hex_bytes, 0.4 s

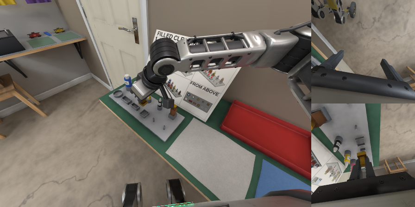R -51 293 292, -34 89 29, -67 0 -75, 14. L -437 207 117, 0 100 0, -100 0 -9, 110. Base. Head -5 48. Camera 412, 0 74 67, 100 0 0

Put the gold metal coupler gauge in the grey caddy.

8FC810A067FF7F27F8EB6800800800800800800000800800800800800
